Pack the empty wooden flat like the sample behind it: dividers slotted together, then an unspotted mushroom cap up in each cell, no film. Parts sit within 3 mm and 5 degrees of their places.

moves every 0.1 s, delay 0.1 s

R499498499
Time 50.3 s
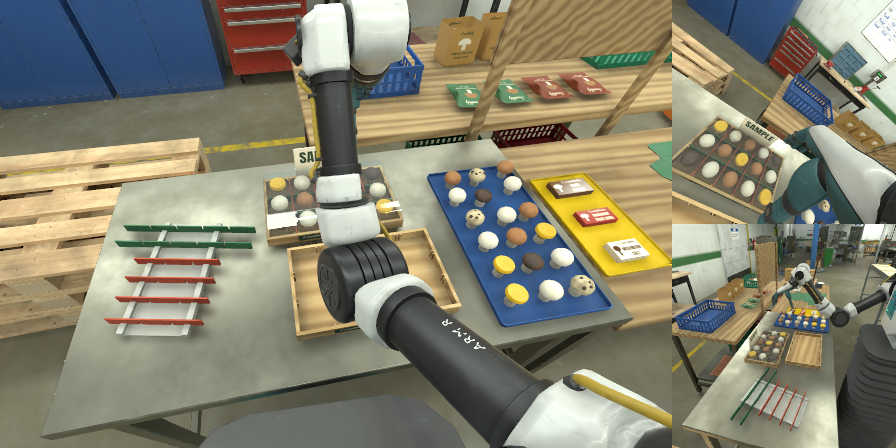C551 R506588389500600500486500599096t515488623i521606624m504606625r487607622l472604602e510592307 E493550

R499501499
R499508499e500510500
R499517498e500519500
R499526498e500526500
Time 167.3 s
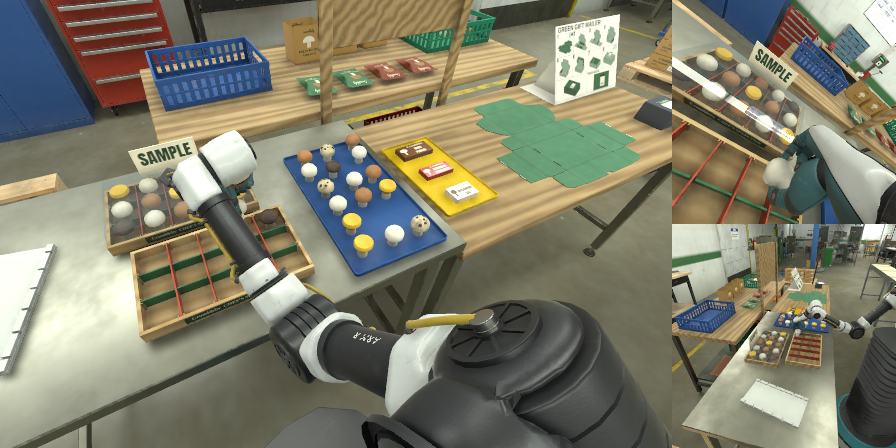C547 R446627387500600501462500592025t515518624i515572625m507544567r490541559l478540554e494614305 E457546

R501518497
R501528497
R500529498
R501524498
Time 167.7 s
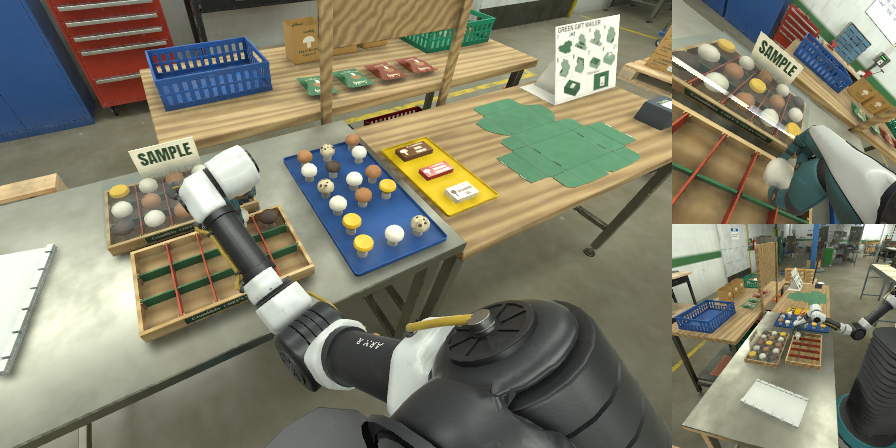C547 R446636387500600500462500592025t515518624i515572625m507544567r490541559l478540554e496616303 E457546

R500515498
R500506498
hold
R500499499
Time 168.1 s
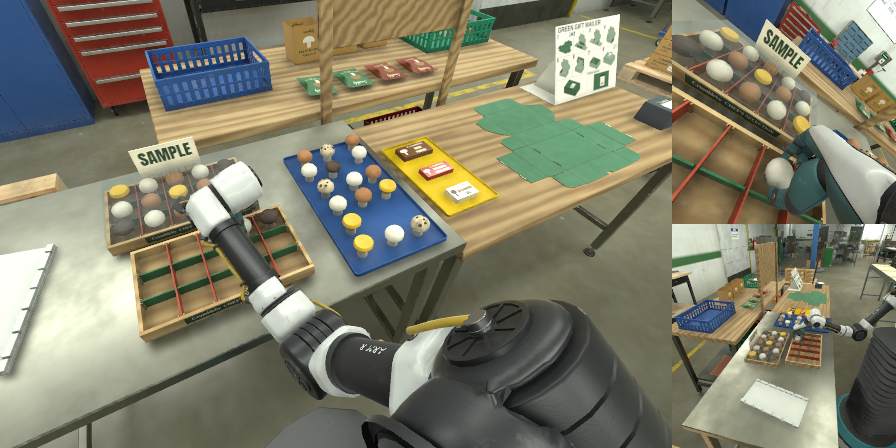C547 R447642387500600501462500592025t515518624i515572625m507544567r490541559l478540554e498618301 E457546

R500499499
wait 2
R500499499t500503500i500497500
Rt500499500i500499500
Rt500498500i500502500
R500496499t500496500i500504500
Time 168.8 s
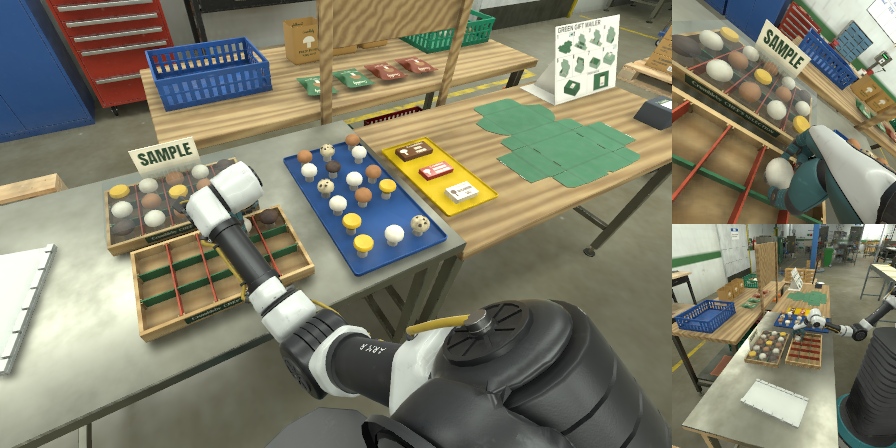C547 R447642387500600500462500592026t515517624i515573626m507544567r490541559l478540554e498618301 E457546

R501487499t500490500i500512500m500500502r500500502l500500502
R504476502500499500500i500512500m500500504r500499504l501499503
R517475511500498500500t500494500i500508500m500500506r500499504l501498503
R532481520500497500500r500499505l501499503
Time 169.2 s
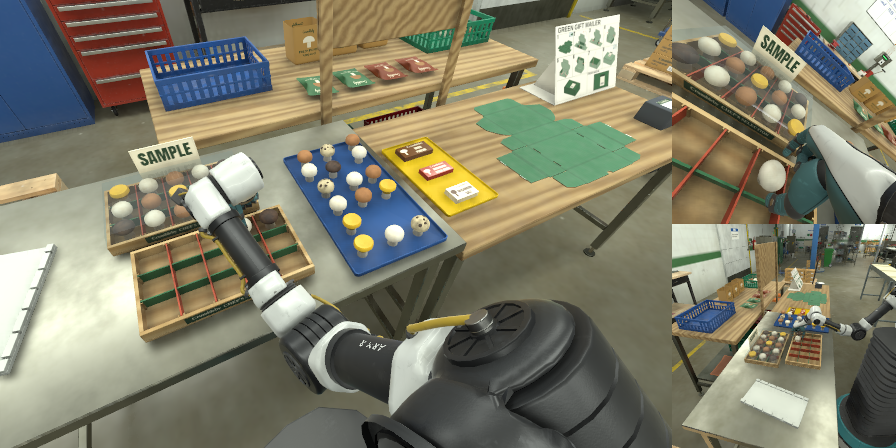C547 R448636388500600500461500592040t515509624i515584626m507544569r490541561l479540556e498618303 E457546

R543488527500495500500m500500503r500500502l500500502
R546494529500493500500m500500502r500500502
R546497530500491500500r500500502l500500501
R546498530500491500500l500500501
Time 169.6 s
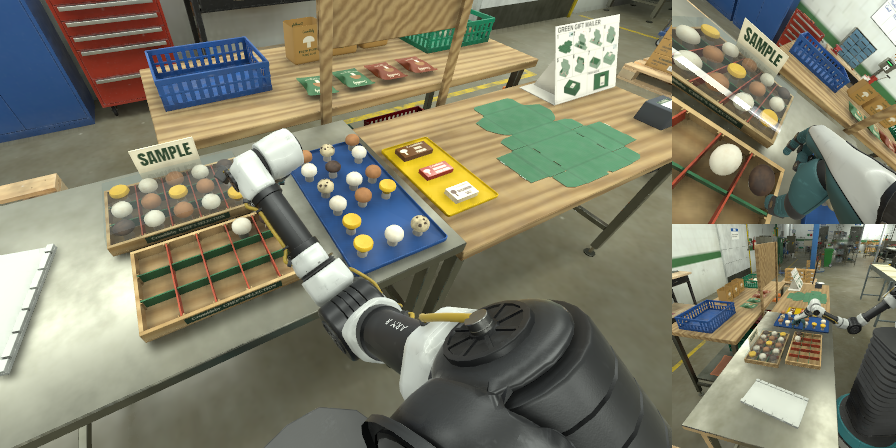C547 R465633399501600500454500589042t515508624i515585626m507544574r490540565l479539558e511616313 E457546

R545498529500491501500l500500501
R545498529500492501500
R546498529500492500500
R545498529500492500500
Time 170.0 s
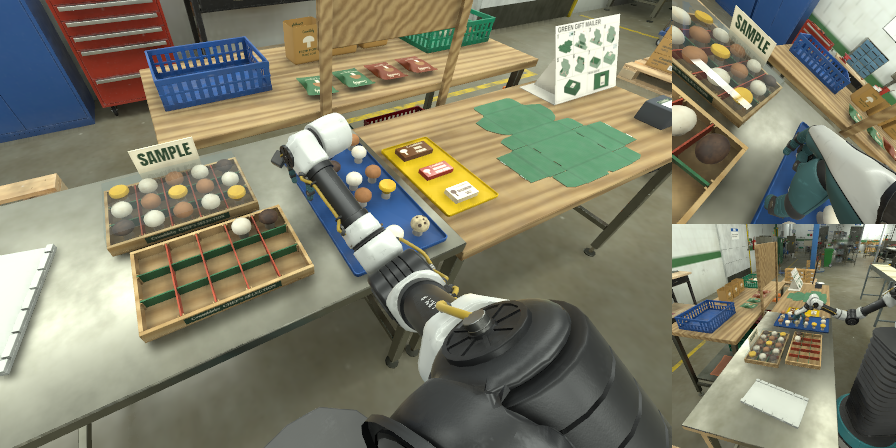C547 R484633412500600500443500582042t515508624i515585626m507544574r490540566l479539559e531611324 E457546

R546497530500491500500
R545497529500491500500
R545498529501492500500
R541500526501494501500
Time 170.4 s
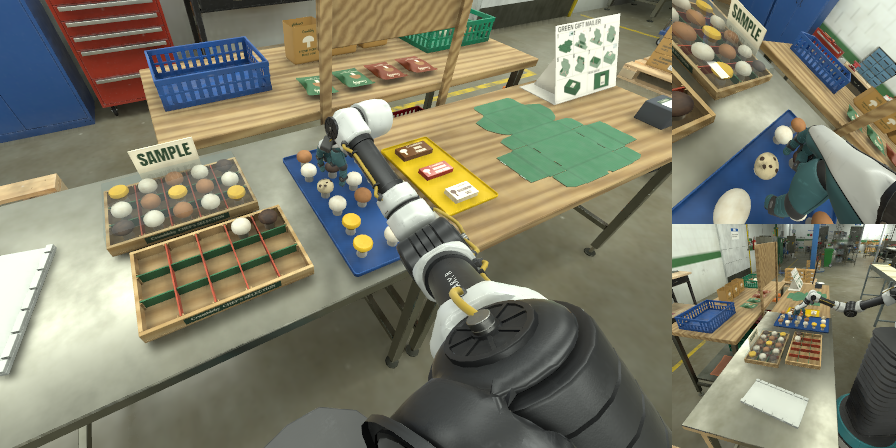C547 R502633425500600499433501574042t515508624i515585626m507544574r490540566l479539559e542601332 E457546

R532503520
R521505512500498500500
R510503505
R503499500
